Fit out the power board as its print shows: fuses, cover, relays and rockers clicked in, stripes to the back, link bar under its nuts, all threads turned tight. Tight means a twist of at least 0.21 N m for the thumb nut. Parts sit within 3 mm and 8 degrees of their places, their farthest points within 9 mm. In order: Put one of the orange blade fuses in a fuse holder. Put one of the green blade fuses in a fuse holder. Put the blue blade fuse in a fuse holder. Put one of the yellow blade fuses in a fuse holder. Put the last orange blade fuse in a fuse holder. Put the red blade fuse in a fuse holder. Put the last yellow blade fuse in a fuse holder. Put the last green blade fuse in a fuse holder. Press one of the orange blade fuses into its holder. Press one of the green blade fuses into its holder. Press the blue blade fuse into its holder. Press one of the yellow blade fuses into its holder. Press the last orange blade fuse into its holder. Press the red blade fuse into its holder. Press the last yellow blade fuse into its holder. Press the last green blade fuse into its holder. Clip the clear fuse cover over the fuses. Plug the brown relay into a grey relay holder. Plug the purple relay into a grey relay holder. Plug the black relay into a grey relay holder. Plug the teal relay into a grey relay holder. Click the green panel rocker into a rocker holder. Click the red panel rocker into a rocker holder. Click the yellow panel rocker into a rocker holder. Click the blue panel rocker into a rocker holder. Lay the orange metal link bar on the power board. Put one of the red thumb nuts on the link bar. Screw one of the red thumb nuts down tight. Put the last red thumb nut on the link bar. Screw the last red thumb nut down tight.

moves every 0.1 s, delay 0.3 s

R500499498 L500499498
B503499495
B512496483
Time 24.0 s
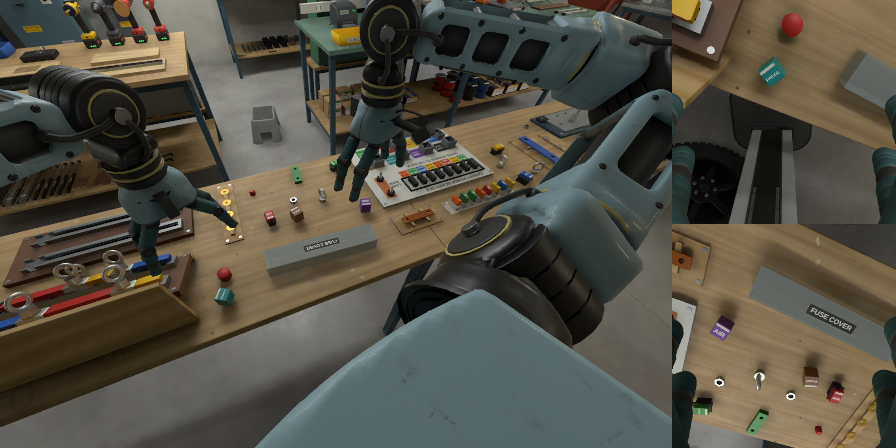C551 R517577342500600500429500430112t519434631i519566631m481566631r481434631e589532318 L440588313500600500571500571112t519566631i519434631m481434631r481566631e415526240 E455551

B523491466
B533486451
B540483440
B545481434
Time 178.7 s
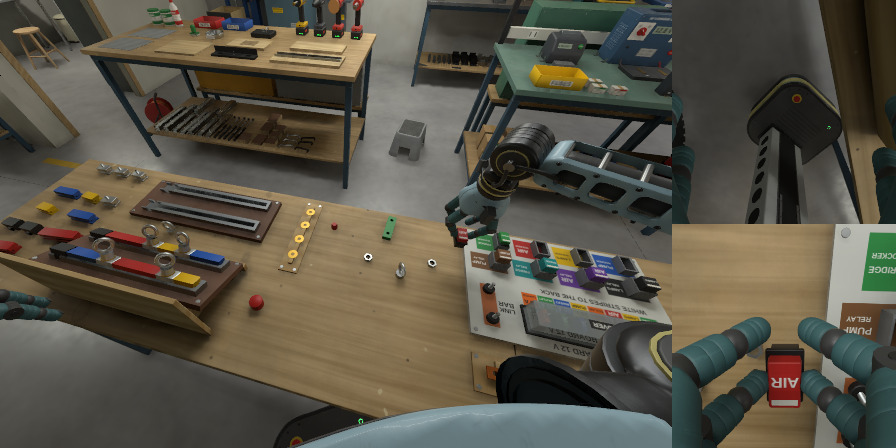C551 R577613341502599514598501479015t519485631i519516631m481517631r481484632e621552275 L386592272500600500551500586112t519566631i519434631m481434631r481566631e377558199 E484550

R577500505m500493498e503497484
R575500505m500492498
R571501505500501499500r500507497
R559508504
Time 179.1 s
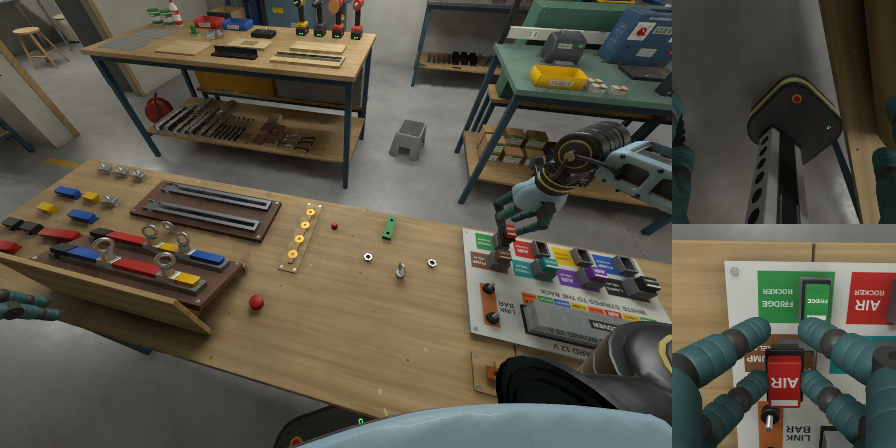C551 R605613344502599514597501477015t519485631i519516631m481517631r481484632e624549264 L386592272500600500551500586112t519566631i519434631m481434631r481566631e377558199 E484550

R545517503
R526525502m500492497
R512528501m500491497r500508497
R502520500
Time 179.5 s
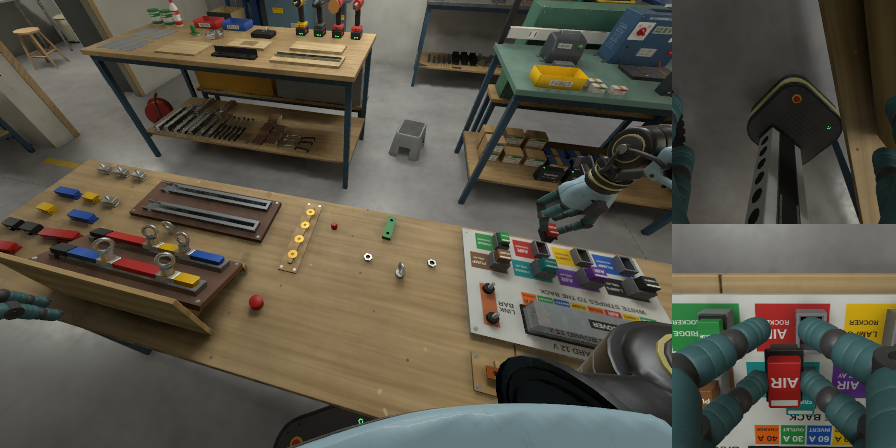C551 R629615346502599513597501476015t519485631i519516631m481517632r481484631e624549262 L386592272500600500551500586112t519566631i519434631m481434631r481566631e377558199 E484550

hold
Rm500491497
Rr500509497
hold
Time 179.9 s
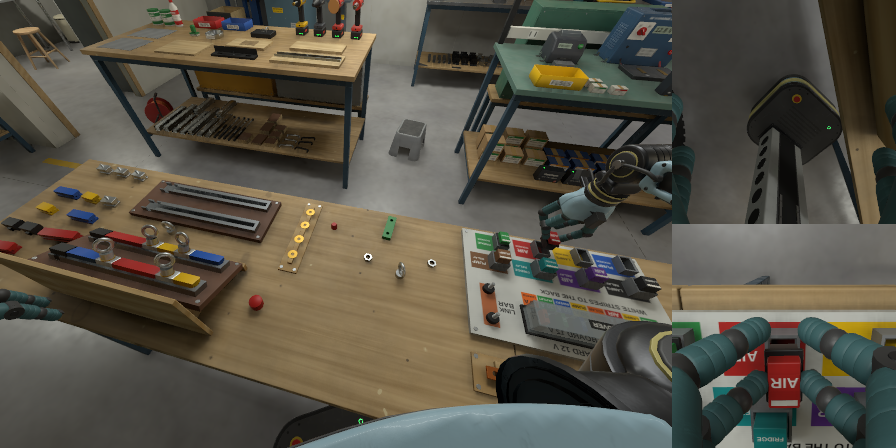C551 R634623346503599513597500476015t519485631i519516631m481516631r481484631e624550265 L386592272500600500551500586112t519566631i519434631m481434631r481566631e377558199 E484550

Rm500490496
hold
R498500499r500510497
R497499499
hold
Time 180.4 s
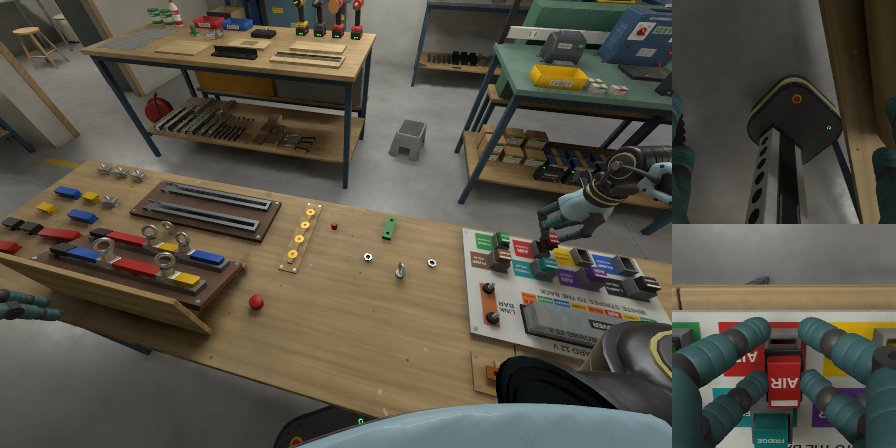C551 R634624346503599513597500476015t519485631i519516631m481516631r481484631e624550265 L386592272500600500551500586112t519566631i519434631m481434631r481566631e377558199 E484550

R499499499
Rm500490496r500511497
hold
hold
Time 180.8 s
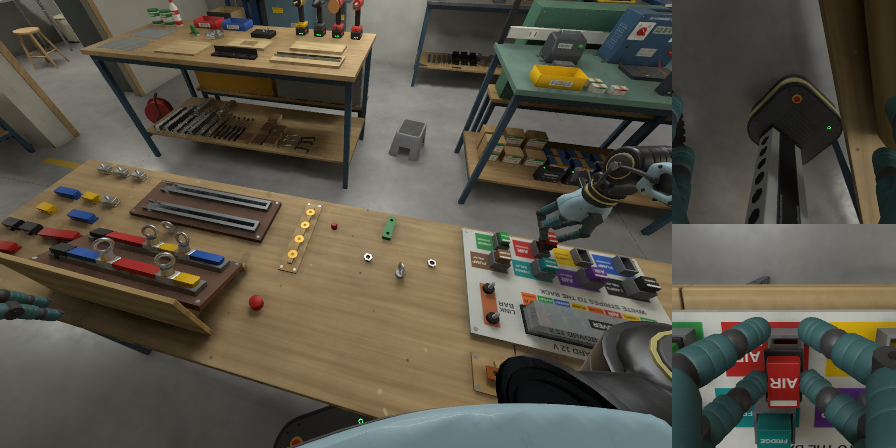C551 R633624346503599513597500476015t519485631i519516631m481516631r481483631e624550265 L386592272500600500551500586112t519566631i519434631m481434631r481566631e377558199 E484550

hold
R501501498m500489496r500512496
R501503497500500501500m500489497
R501508497
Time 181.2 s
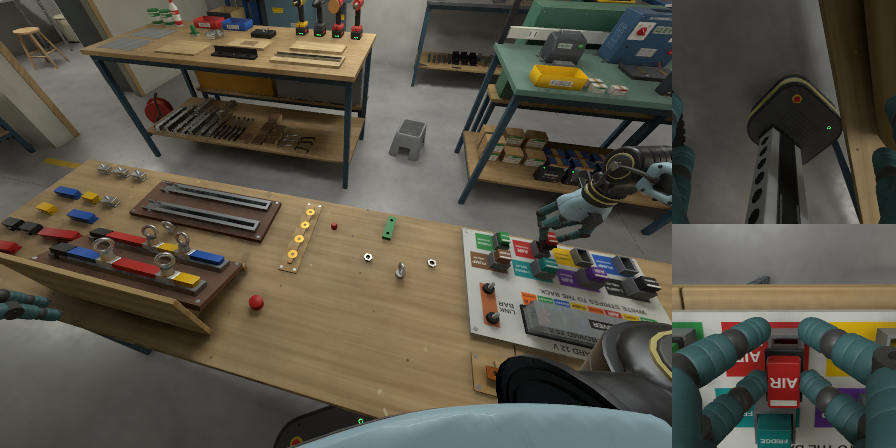C551 R633624346503599513597500476015t519485631i519516631m481516631r481483632e624550265 L386592272500600500551500586112t519566631i519434631m481434631r481566631e377558199 E484550

R501512498500500501500
R500516499m500488496
R500517500r500512495
R500517499
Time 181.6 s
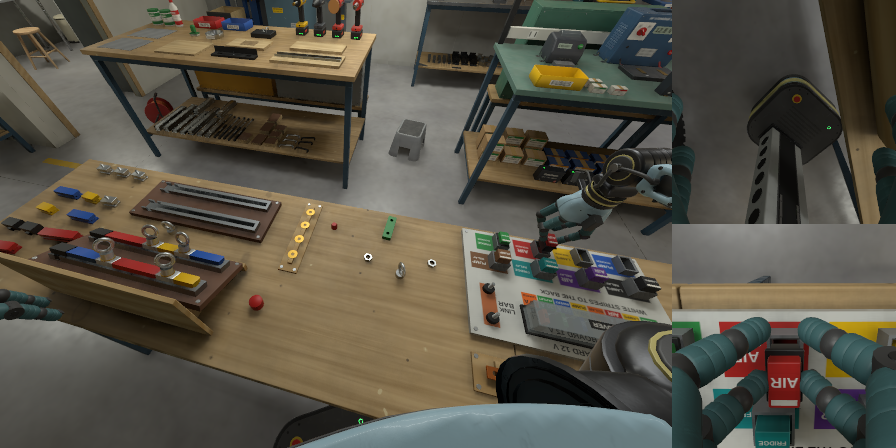C551 R633626346502599513597501476015t519485631i519516631m481516632r481484632e624550265 L386592272500600500551500586112t519566631i519434631m481434631r481566631e377558199 E484550

R500516500
R500517500
R501518500m500487496r500512496
R501518500
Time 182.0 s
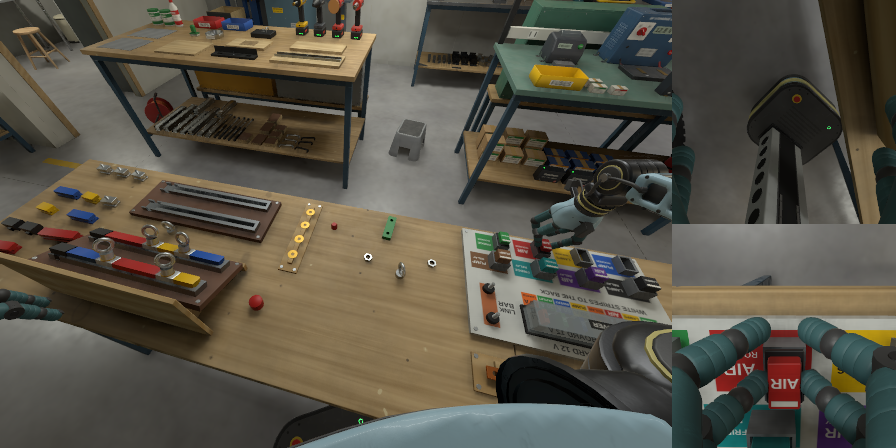C551 R634631346502599513597501476015t519485631i519516631m481516631r481484631e623551267 L386592272500600500551500586112t519566631i519434631m481434631r481566631e377558199 E484550

R502516500
R501510500m500486497
R501504499r500512498
R501502499m500485497
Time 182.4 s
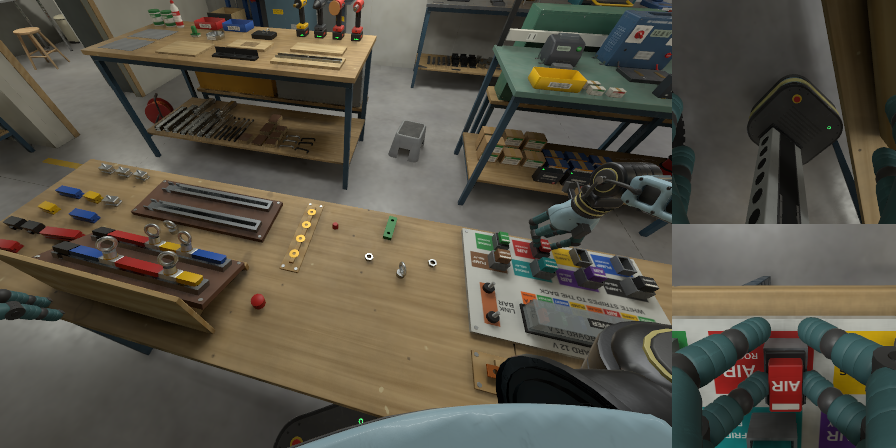C550 R635632347502599513597501476015t519485631i519516631m481517630r481485630e624552270 L386593272500600500551500586112t519566631i519434631m481434631r481566631e379558200 E484550

R501502499m500485497r500512498
hold
hold
Rm500485496
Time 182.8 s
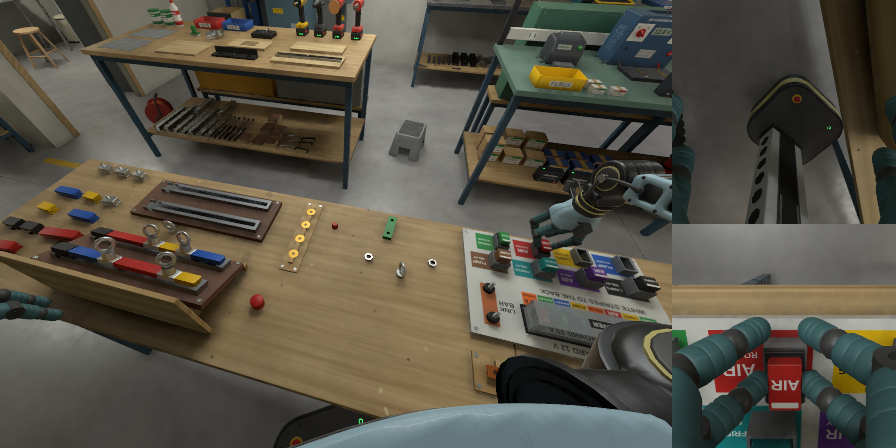C551 R634631346502599513597501476015t519485631i519516631m481516631r481484631e624551268 L386592272500600500552500586112t519566631i519434631m481434631r481566631e378558199 E484550

Rr500513496
Rm500485495
R500504499t500494500i500505500m500491496r500507496
R500501499t500482500i500517500m500505497r500494498
R499497500t500477500i500523500m500515498r500483498
R499487500m500519499r500480499
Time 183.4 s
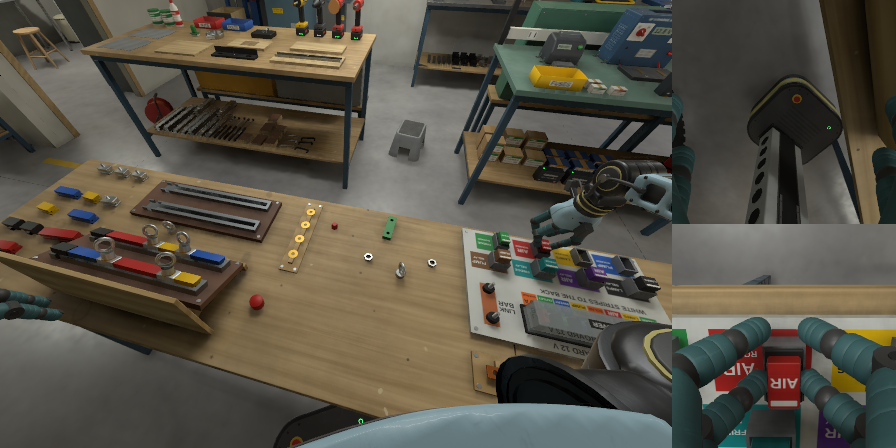C551 R634631346502599513597501476015t519485631i519516631m481516632r481484632e624551267 L386592272500600500551500586112t519566631i519434631m481434631r481566631e378558199 E484550

R499476499m500518500r500482500
R494466496500498500500m500512501
R487462493499495500500r500495501
R471465488498489500500e503498485
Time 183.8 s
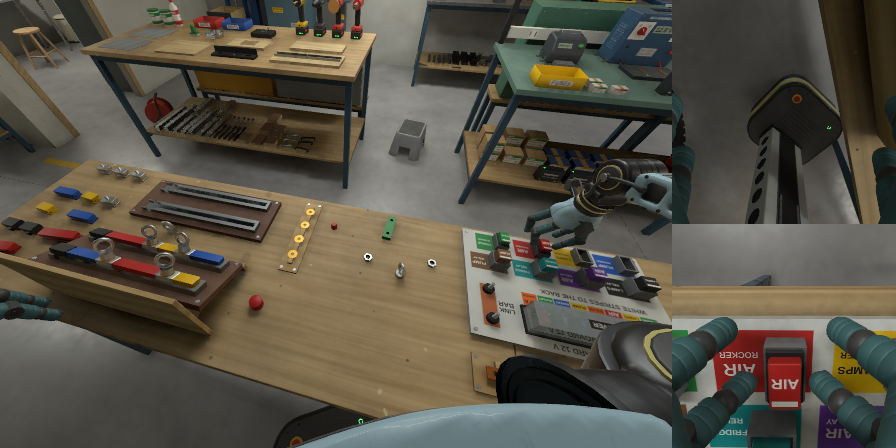C551 R633630346502599513597501476055t519464631i519535631m481527630r481471630e623551266 L386592272500600500551500586112t519566631i519434631m481434631r481566631e377558199 E484550

R455470483497483500500e502497484
R441473477496477500500e502498484
R432472474495473500500
R427471472494471500500
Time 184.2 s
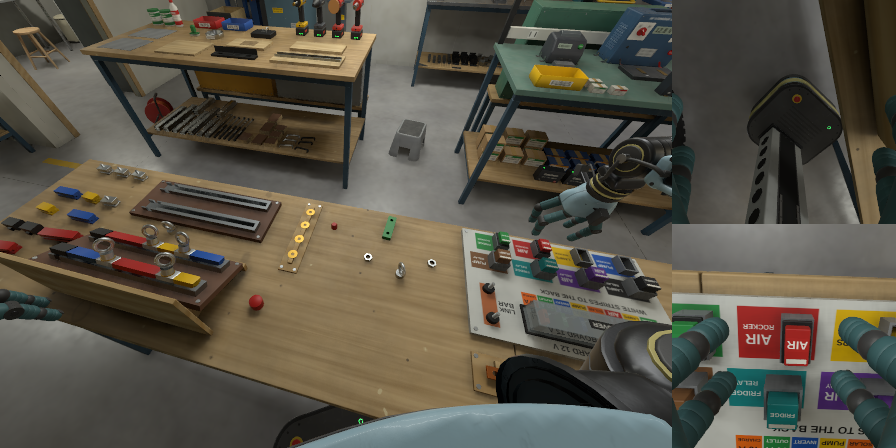C551 R629617344501599513598501482062t519461631i519539631m481538631r481461631e624549262 L386592272500600500551500586112t519566631i519434631m481434631r481566631e377558199 E484550

R427471472494471500500
R429472472494472499500
R434474474495474499500
R447480479496479499500
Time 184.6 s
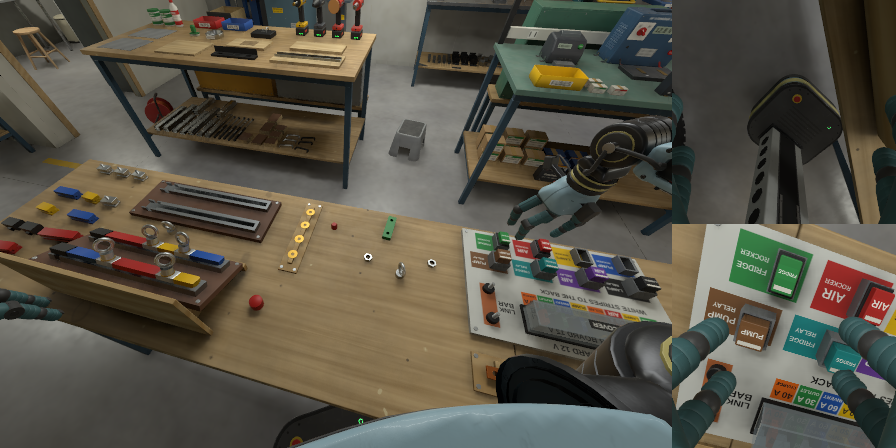C551 R606607336499600508599500512062t519461631i519539631m481539631r481461631e625548257 L386592272500600500551500586112t519566631i519434631m481434631r481566631e377558199 E484550

R462485485497485500500
R479492491
R491496495499496501500
hold
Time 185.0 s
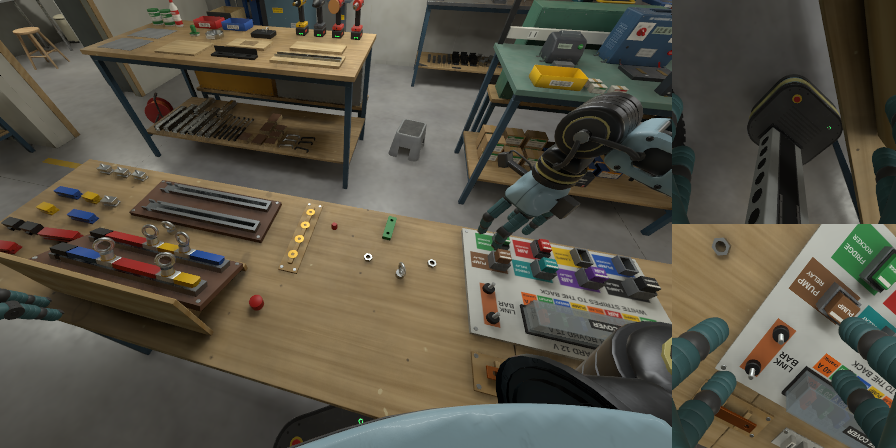C551 R581597326501600502589499545062t519461631i519539631m481539631r481461631e624548263 L386592272500600500551500586112t519566631i519434631m481434631r481566631e378558199 E484550

hold
R500500499499500500500
hold
hold
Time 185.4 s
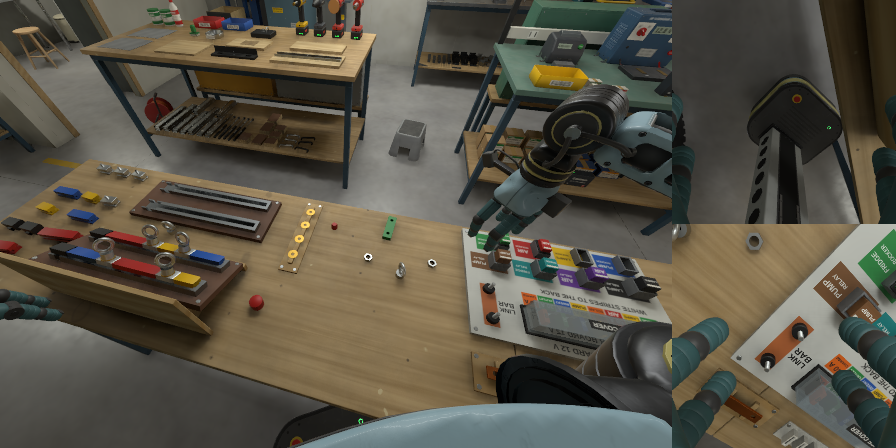C551 R577596325500600501587500550062t519461631i519539631m481539631r481461631e624548264 L386592272500600500551500586112t519566631i519434631m481434631r481566631e377558199 E484550

B499500499
B491499495
B477498486
B462497476
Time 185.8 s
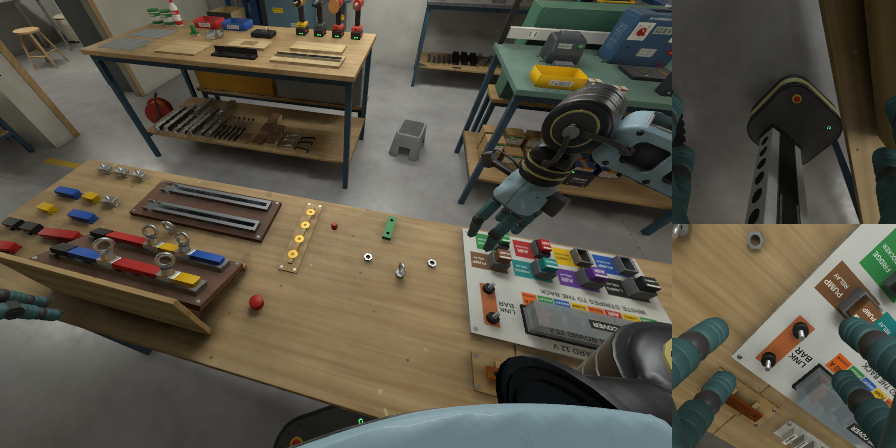C551 R577596325500600500587500550062t519461631i519539631m481539631r481461631e624549265 L386592272500600500551500586112t519566631i519434631m481434631r481566631e377558199 E484550

B451496469
B445495467
B446495468
B453496471
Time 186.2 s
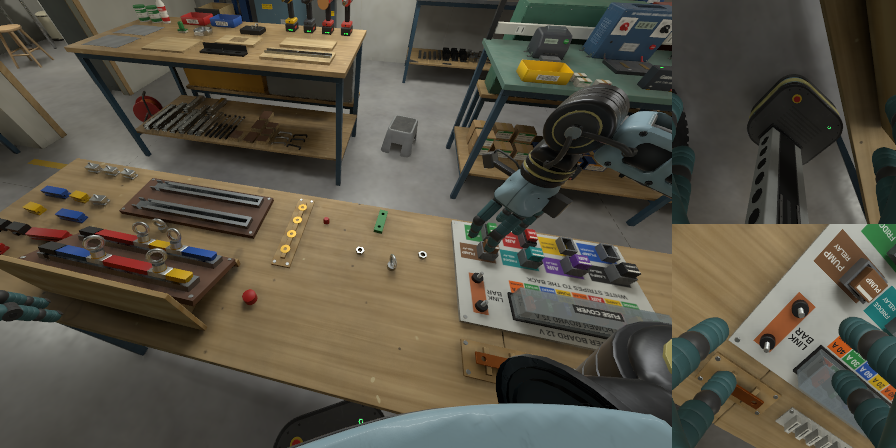C551 R578596323500600499587500549062t519461631i519539631m481539631r481461631e625548261 L386593270500600499552501586112t519566631i519434631m481434631r481566631e379559195 E484550

B465497478
B481498488
B495498494
B501492491
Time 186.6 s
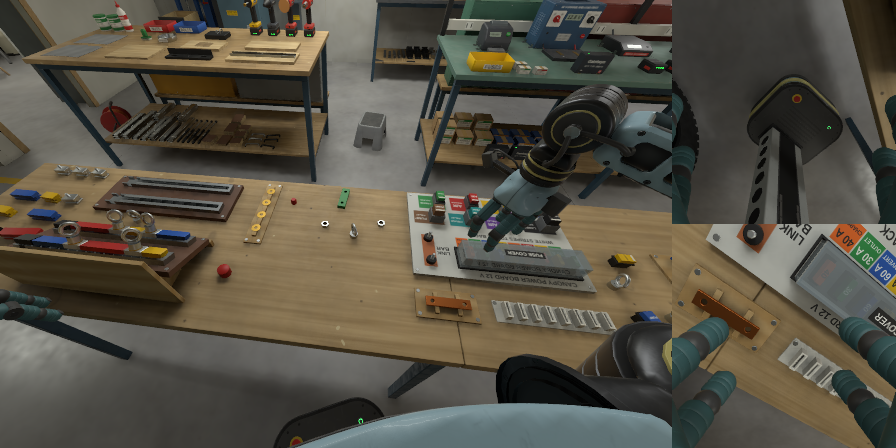C550 R577596325500600500587500550062t519461631i519539631m481539631r481461631e623549266 L386592272500600500551500586112t519566631i519434631m481434631r481566631e376558201 E484550

B500482480
B498472469
B496464459
B494456450
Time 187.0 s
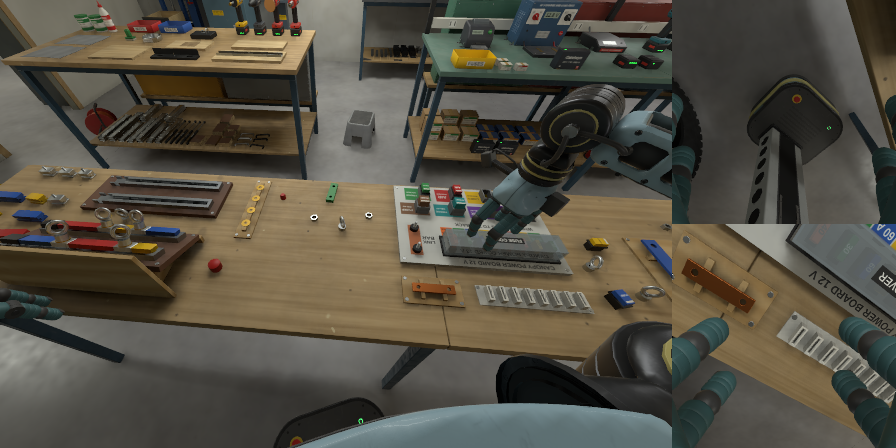C551 R578596325500600500587500550062t519461631i519539631m481539631r481461631e625549266 L386593272500600500551500586112t519566631i519434631m481434631r481566631e378558200 E484550

B493449443
B493444437
B492440431
B492437427
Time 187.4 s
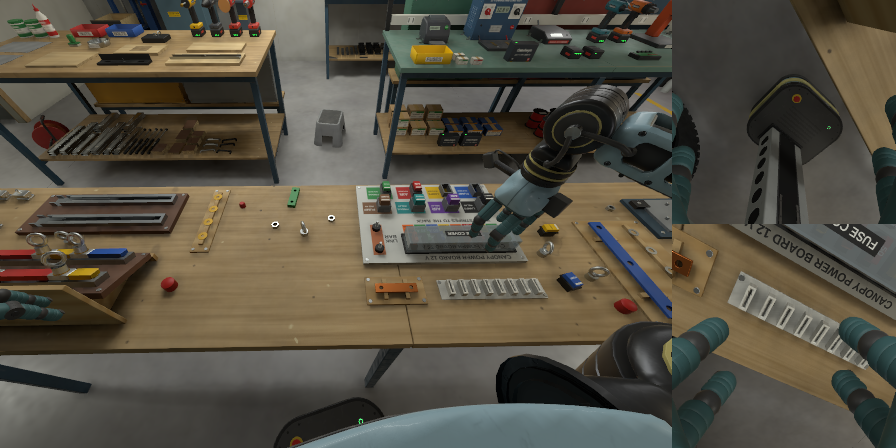C551 R578596325500600500587500549062t519461631i519539631m481539631r481461631e628548262 L386592272500600500552500586112t519566631i519434631m481434631r481566631e380558202 E484550

B491435426
B491435426
B491437427
B492440430
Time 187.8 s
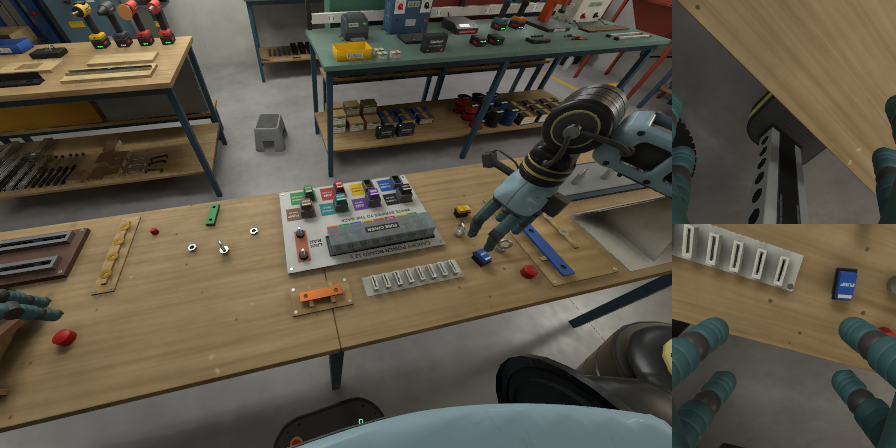C551 R578596325500600500587500549062t519461631i519539631m481539631r481461631e629548261 L386592271500600500551500586112t519566631i519434631m481434631r481566631e381558202 E484550

B493443436
B494448442
B495455449
B496463457
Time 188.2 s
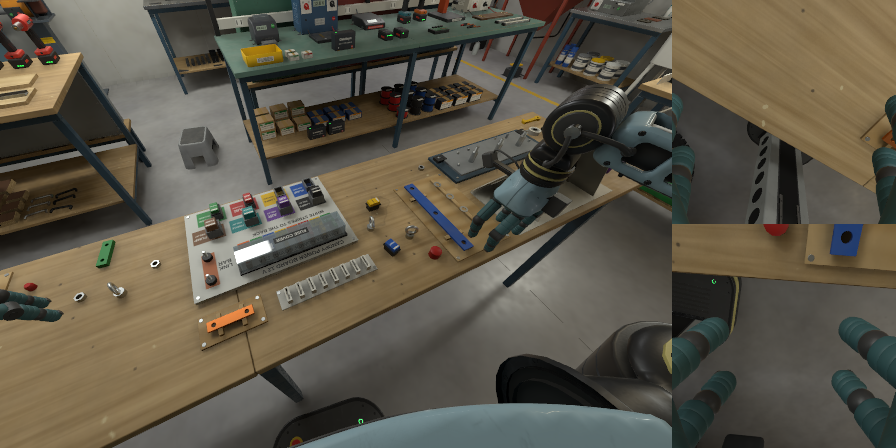C551 R577596325500600500587500550062t519461631i519539631m481539631r481461631e627548262 L386592271500600500551501586112t519566631i519434631m481434631r481566631e379558202 E484550

B497471466
B498480477
B499489488
B503496494
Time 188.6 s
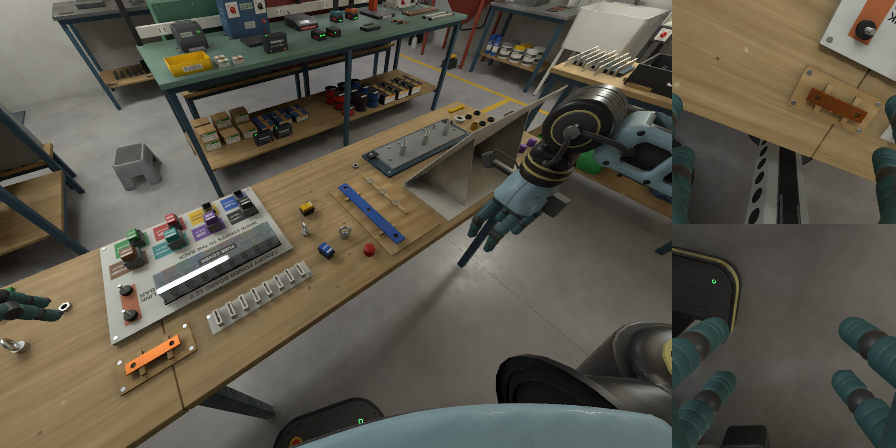C551 R577596325500600500587501549062t519461631i519539631m481539631r481461631e624548263 L385592271500600499551501586112t519566631i519434631m481434631r481566631e377558200 E484550

B513498491
B527497483
B539494475
B547491470
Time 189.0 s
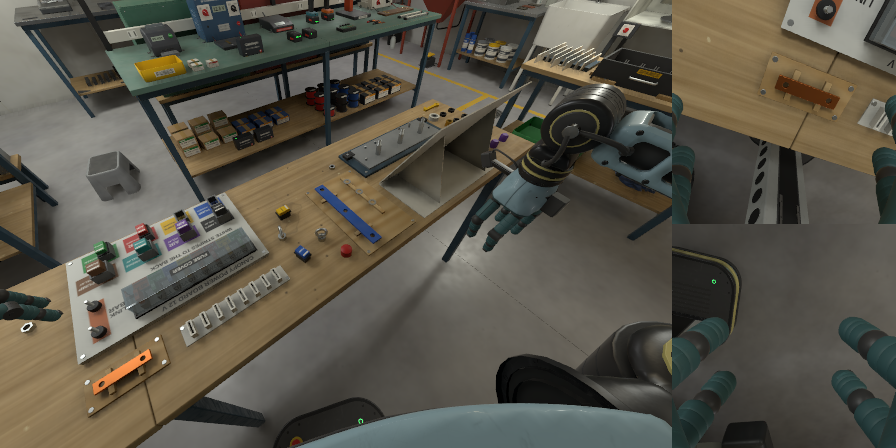C551 R577596325500600500587500550062t519461631i519539631m481539631r481461631e623549266 L385592272500600500551500586112t519566631i519434631m481434631r481566631e376558201 E484550

B550490468
B548491469
B540493474
R501498494501500500500 B528495481
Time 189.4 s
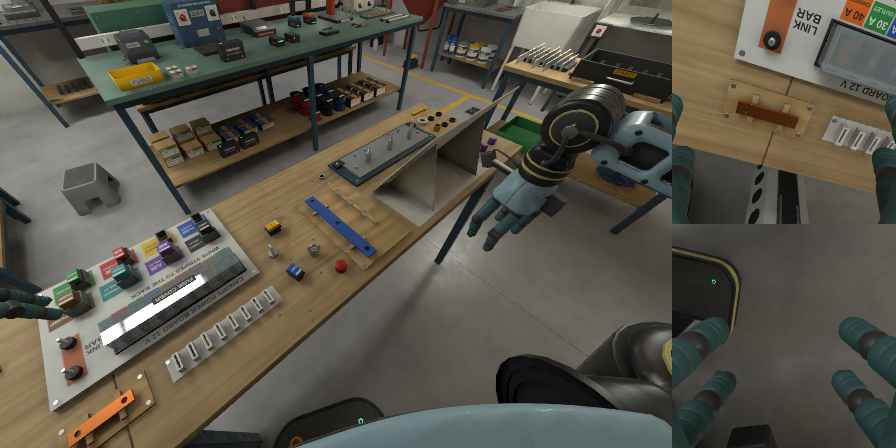C550 R577596325500600500587500549062t519461631i519539631m481539631r481461631e624549266 L386593272500600500551500586112t519566631i519434631m481434631r481566631e378558200 E484550

B515497490
hold
R500498496
hold
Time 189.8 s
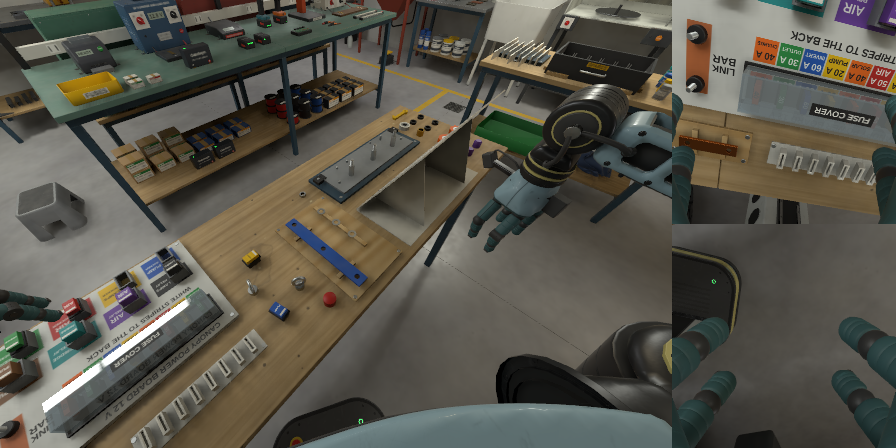C551 R578596324500600500587500549062t519461631i519539631m481539631r481461631e624548261 L386592271500600499552501586112t519566631i519434631m481434631r481566631e378559197 E484550

hold
hold
hold
hold
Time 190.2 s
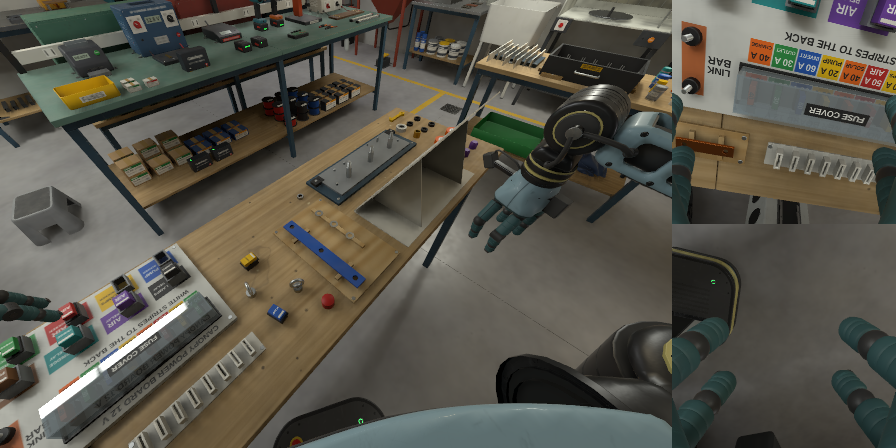C551 R578596325500600501587500549062t519461631i519539631m481539631r481461631e624548265 L386592272500600500551500586112t519566631i519434631m481434631r481566631e377559199 E484550

hold
L506502504500496500500t500493500i500507500m500507500r500493500
L513505512500491501500t500488500i500512500m500512500r500488500
L525510526501483502500t500488500i500512500m500512500r500488500
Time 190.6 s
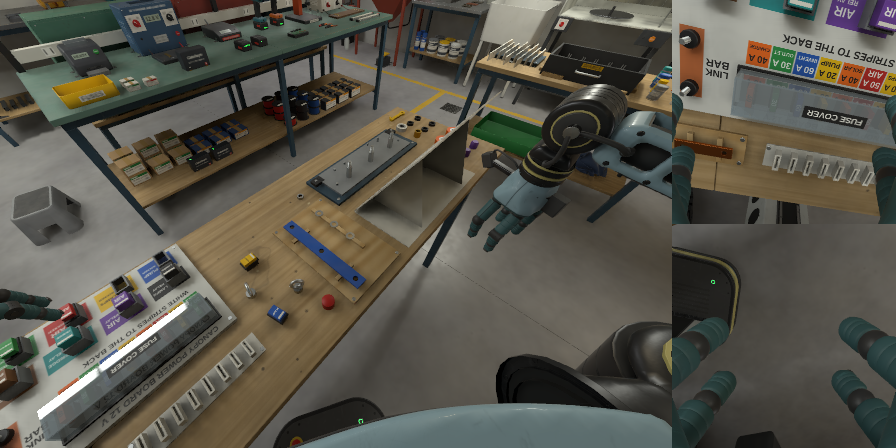C551 R577596325500600500587500550062t519461631i519539631m481539631r481461631e624548264 L386592272500600500551500586112t519566631i519434631m481434631r481566631e377558198 E484550

L536514538501475503500t500489500i500511500m500511500r500489500
L547519548502469503500t500489500i500511500m500511500r500489500
L553521553502465503500t500489500i500511500m500511500r500489500
L556522556502462503500t500491500i500511500m500511500r500489500e511459582
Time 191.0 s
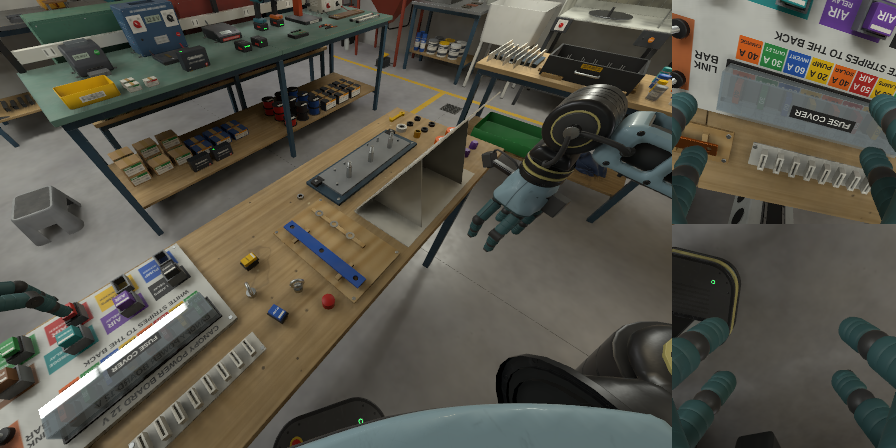C551 R577596325500600500587500549062t519461631i519539631m481539631r481461631e624548265 L390594276499600500543501590095t519555631i519444631m481444631r481556631e376555203 E484550

L557522557501461503500t500490500i500515500m500515500r500485500e522465587
L557522557501461503500t500497500i500503500m500503500r500497500e533474588
L558523557501462503500t500488498i500518497m500518497r500482497
L557523557501462503500t500502500i500498500m500498500r500502500
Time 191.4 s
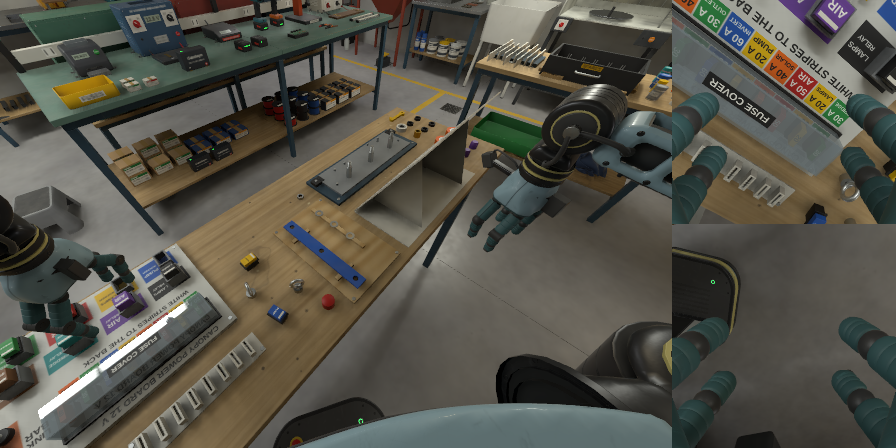C551 R577596325500600500587500550062t519461631i519539631m481539631r481461631e624548264 L407601294494600499503501600070t519542631i519456631m481456631r481544631e376541227 E484550

L555523555500464503500i500496500m500496500r500504500
L547525547500469502500
L538528537500475502500
L524534523501484501500
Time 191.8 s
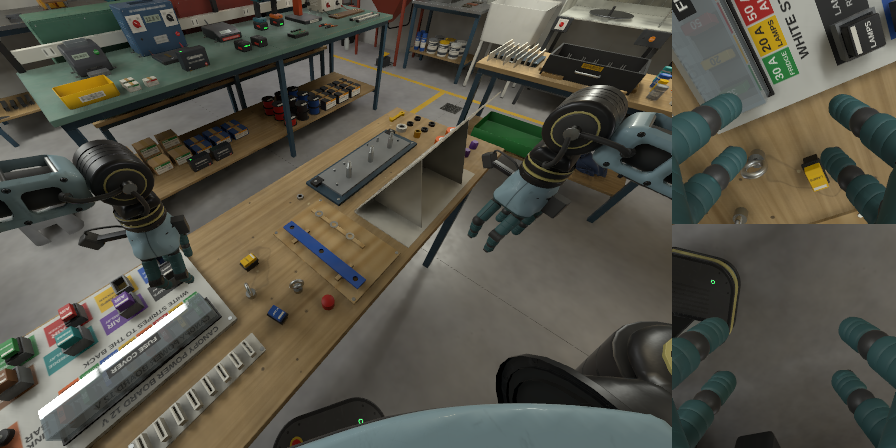C551 R577596325500600500587500550062t519461631i519539631m481539631r481461631e624548264 L427610315490599494456501590048t519533631i519469631m481469631r481531631e390534258 E484550

L512537512501491500500
L503530504
L499519501
L499509499
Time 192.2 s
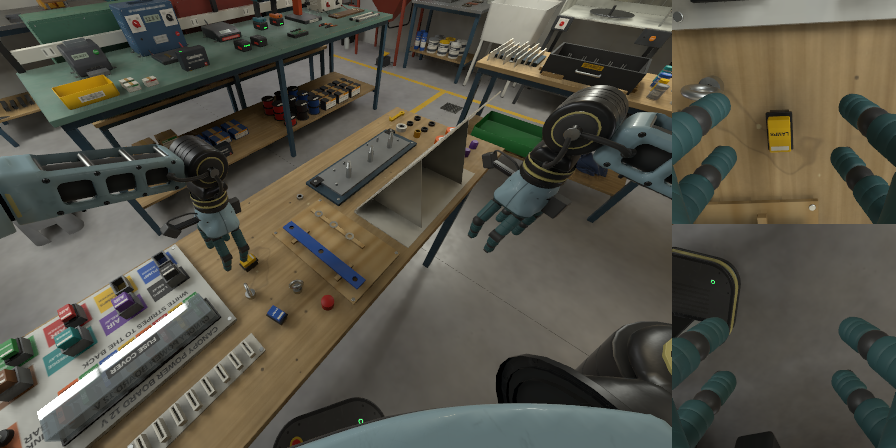C551 R577596324500600500587500549062t519461631i519539631m481539631r481461631e623548263 L442622329490599489429501570062t519539631i519461631m481461631r481539631e407542276 E484550

hold
L500501499501500500500
L499500499
hold
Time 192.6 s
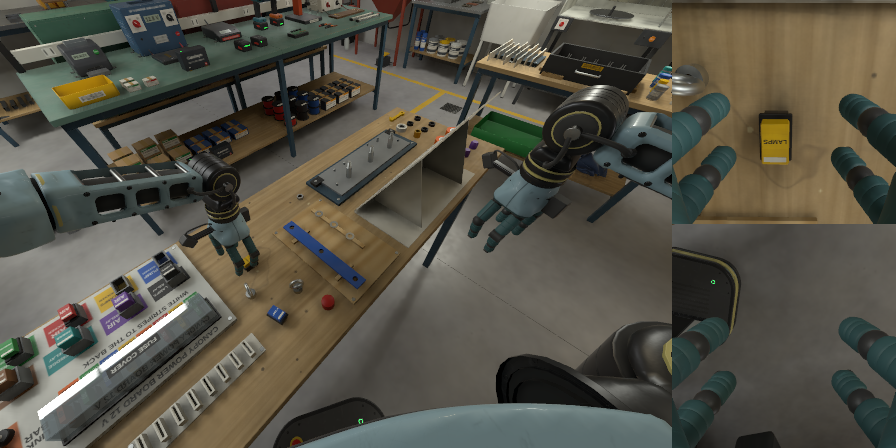C551 R577596324500600500587500550062t519461631i519539631m481539631r481461631e624548263 L443629331491599489427501569062t519539631i519461631m481461631r481539631e408545277 E484550

hold
hold
hold
L499499499
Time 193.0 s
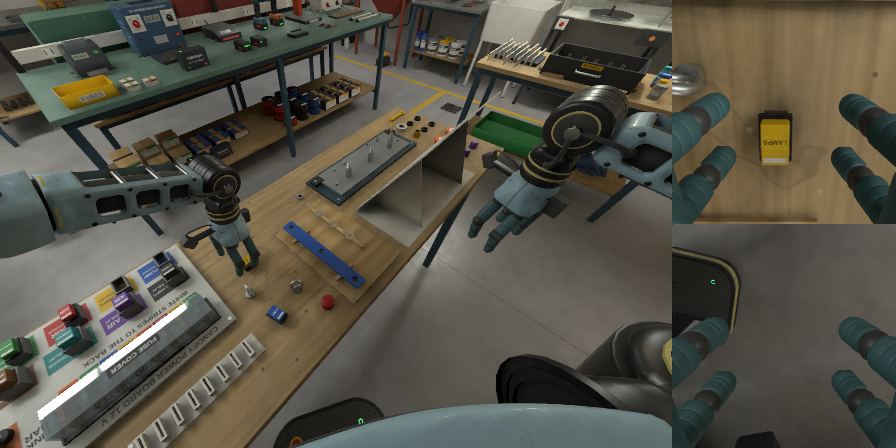C551 R577596324500600500587500549062t519461631i519539631m481539631r481461631e624548263 L443629331491599490427500569062t519539631i519461631m481461631r481539631e408545277 E484550

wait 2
L500504498t500488500i500512500m500512500r500488500
L502510497
L503513496t500488500i500512500m500512500r500488500
L503513496t500487500i500513500m500513500r500487500
L502508497t500488500i500513500m500513500r500487500
L501504498t500494498i500508498m500508498r500492498
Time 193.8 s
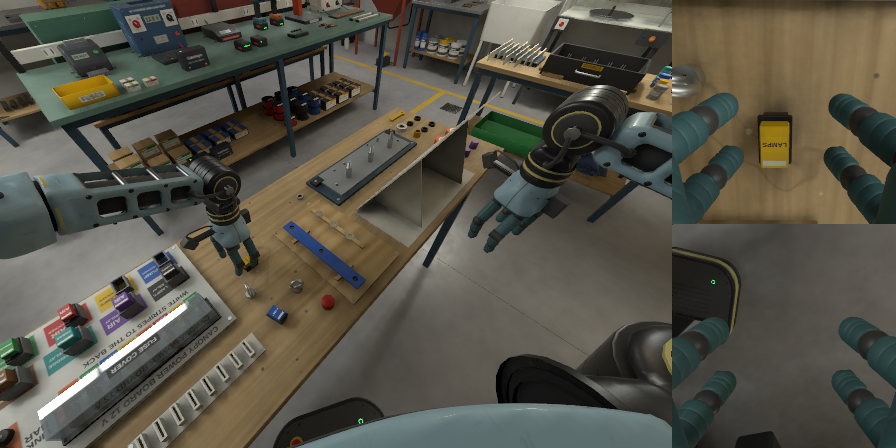C551 R577596324500600500587500549062t519461631i519539631m481539631r481461631e624548263 L443630330491599490427500569046t519531632i519468631m481468631r481532631e408546277 E484550

Lt500482493i500526489m500526489r500474489
Lt500494498i500508497m500508497r500492497
L499497499t500487495i500519491m500523490r500477490
L499492499t500484491i500524485m500535479r500464479
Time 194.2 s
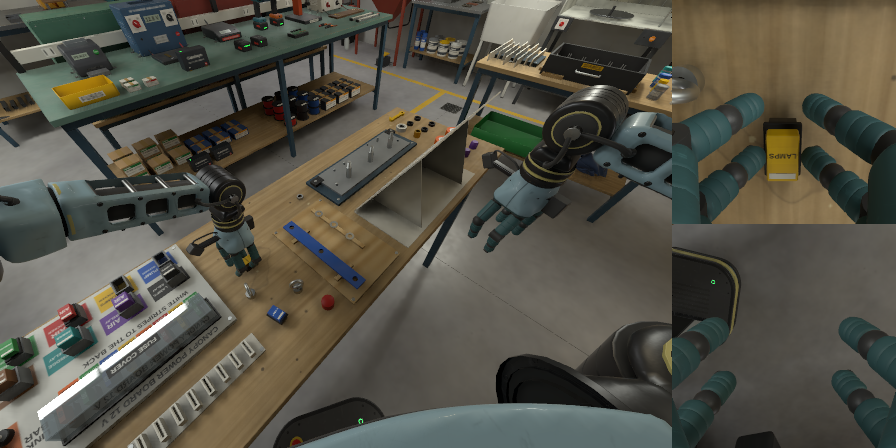C551 R577596324500600500587500549062t519461631i519539631m481539631r481461631e624548263 L444634330491599490427500569020t519518631i519482631m481482631r481518631e409548278 E484550

L499476499t500486493i500520488m500532482r500468482
L498461498500501500500t500509504i500488505m500500501r500500501e497478495
L491452497500506500500i500487505
L480454496500514500500t500509503i500488505m500501501r500500501
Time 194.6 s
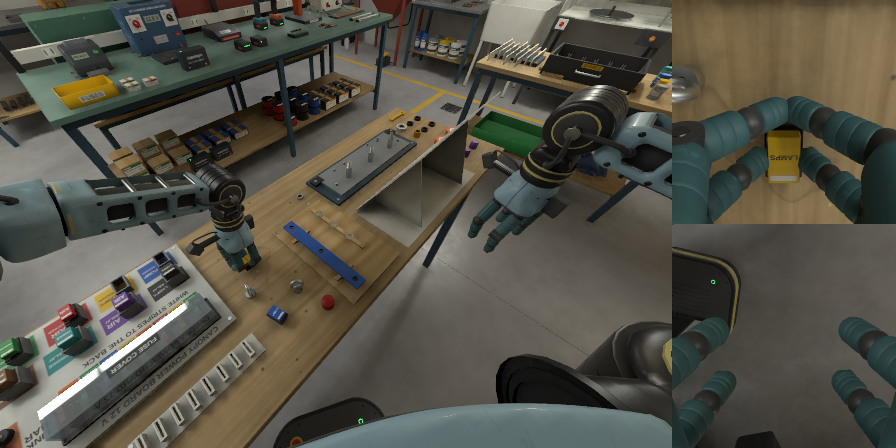C551 R577596324500600500587500549062t519461631i519539631m481539631r481461631e624548263 L444632330491599490427500569000t519507627i519497625m481484630r481515630e408546277 E484550

L462468494500527500500
L445484492500539500500t500501500m500503500r500497500
L432495491500549500500m500504500
L425499490500554501500
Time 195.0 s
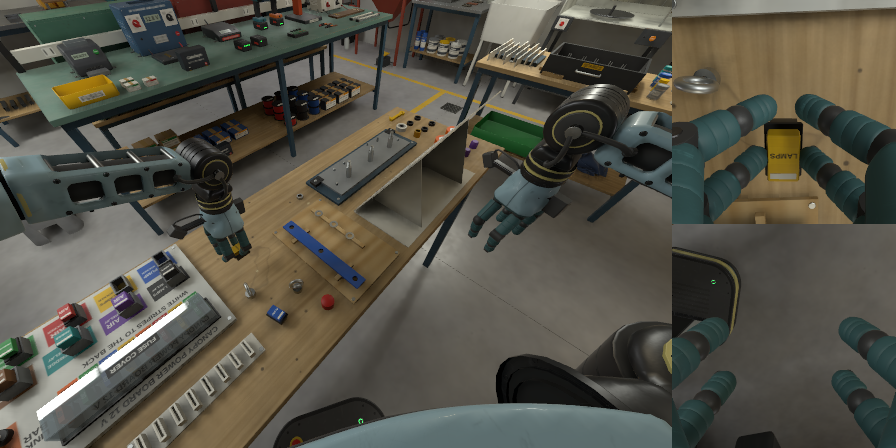C551 R577596324500600500587500549062t519461631i519539631m481539631r481461631e623548263 L441618329490599491432500574012t519515631i519487630m481482631r481517631e405538274 E484550

L423500489500556501500t500499500i500501500m500504499r500496499
L423500489500556501500e469505459
L425500489500555501500m500504498
L429501490500552501500m500505498r500495498
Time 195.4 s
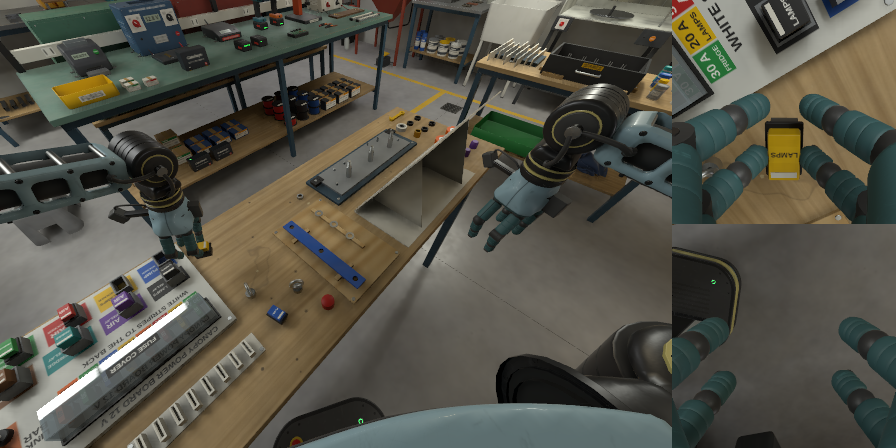C551 R577596324500600500587500550062t519461631i519539631m481539631r481461631e624548263 L419614327487599498481500598016t519516631i519484631m481483632r481517632e392538263 E484550

L442510491500543501500r500494498
L457519494500532501500
L475523496500519501500m500505498r500494498
L489522498
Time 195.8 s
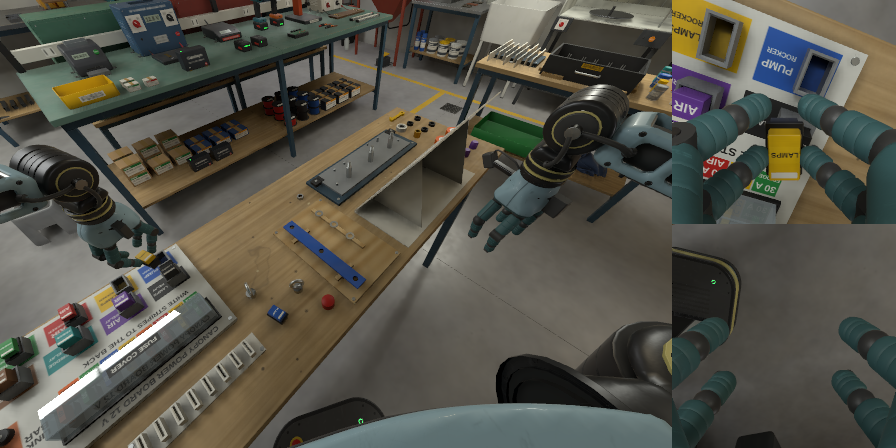C551 R578596325500600500587500549062t519461631i519539631m481539631r481461631e624548264 L389615324489599507553500585014t519515631i519485631m481484632r481517632e381542246 E484550

L497514499r500493498
Lm500506497
hold
Lr500493497
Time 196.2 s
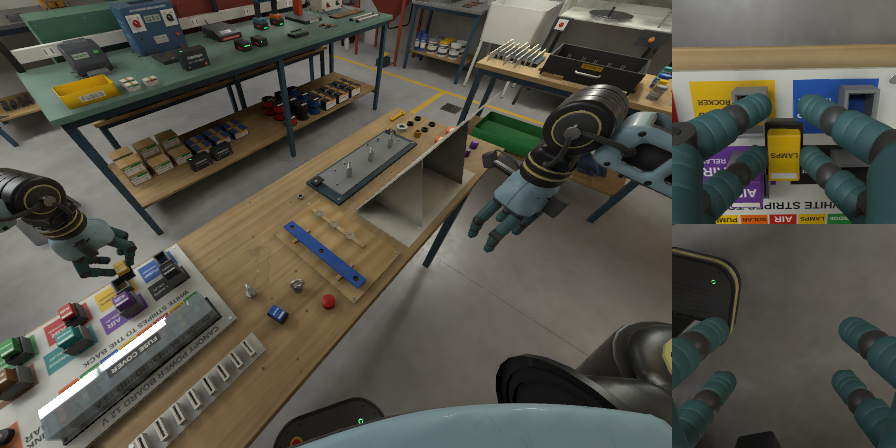C551 R578596325500600500587500549062t519461631i519539631m481539631r481461631e624548264 L381622323491599509570500571014t519515631i519485631m481483632r481517632e380545244 E484550

Lm500507498
hold
Lr500493497
L501499499m500508498
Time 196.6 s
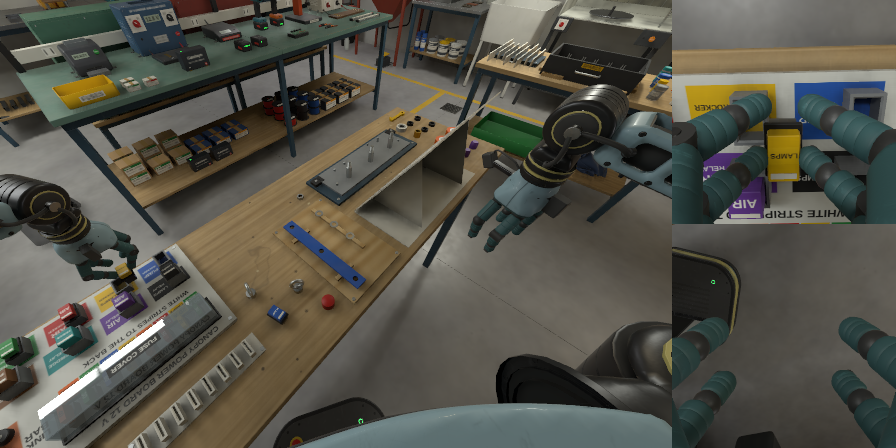C551 R578596325500600500587500549062t519461631i519539631m481539631r481461631e624548264 L381623323490599509571500571014t519515631i519485631m481483631r481516632e380545245 E484550

hold
L501499499m500509498r500492498
hold
hold
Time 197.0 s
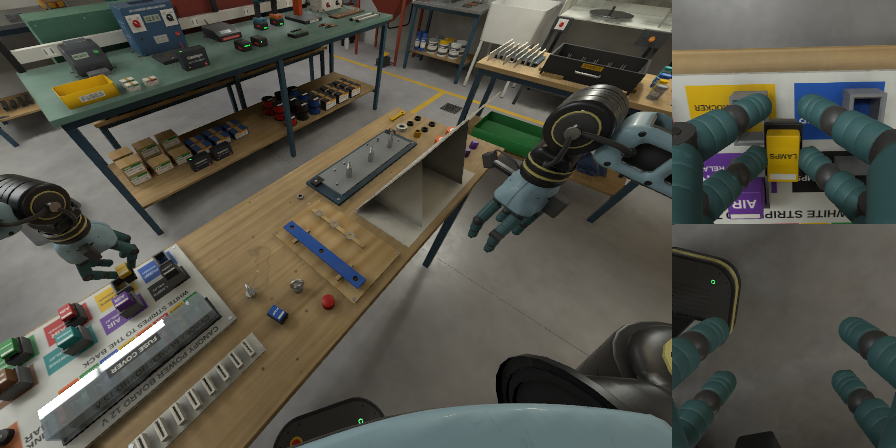C551 R578596325500600500587500549062t519461631i519539631m481539631r481461631e624548264 L381623323490599510571500571014t519515631i519485631m481483631r481516631e380545245 E484550

L498500498m500509497
L495500496r500491497
L491500494501499501500
L489499493
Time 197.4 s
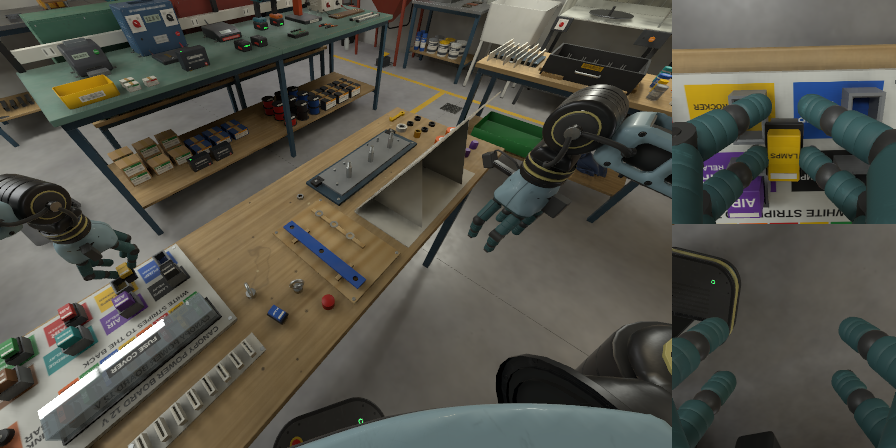C551 R578596325500600500587500549062t519461631i519539631m481539631r481461631e624548264 L381623323490599510571500571014t519515631i519485631m481484632r481517631e380545245 E484550

L489499493500498501500m500509497r500490497
L490499493500498501500
L491501494m500510496
L492504495500499501500
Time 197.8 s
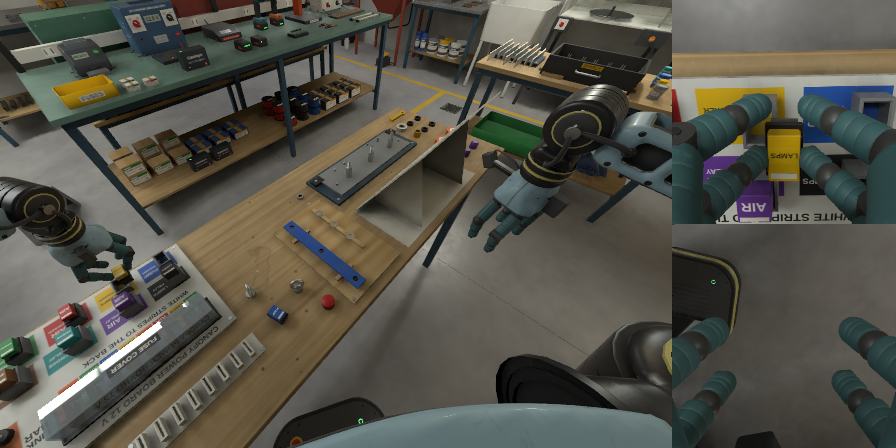C551 R578596324500600500587500550062t519461631i519539631m481539631r481461631e624548264 L378623322489599510570500571014t519515631i519485631m481484632r481517631e379546243 E484550

L495509496r500490496
L497513498r500489496
L499516499m500510496
L500517499
